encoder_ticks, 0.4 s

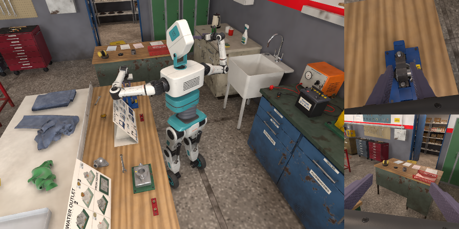R joints 9 67 66 118 -94 89 10, 390 -495 563, 98 8 -19, 7 -100 -6, 128. L joints 78 58 -73 102 -104 71 19, 570 251 202, 43 -20 -88, -43 -90 0, 38. Torso joints 397. Base. Camera -1095 954 1235, 63 -46 -62, -61 -79 -2
2154,2809,2803,3395,974,3060,2158,128,2935,2704,1219,3210,869,2860,2262,38,397,0,0,2048

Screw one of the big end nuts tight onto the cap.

2154,2809,2803,3395,974,3059,2158,128,2977,2731,1251,3243,913,2920,2263,38,397,0,0,2048
